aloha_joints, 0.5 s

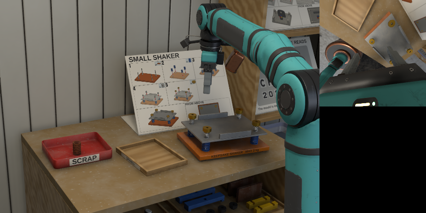R joints 28 4 83 0 92 116, 635 -289 251, 0 0 -100, 59 -81 0, 80. Camera -315 905 762, 65 -67 -36, -71 -71 3
[0.482, 0.076, 1.451, 0.006, 1.610, 2.027, 0.73]

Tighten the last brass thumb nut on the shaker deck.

done
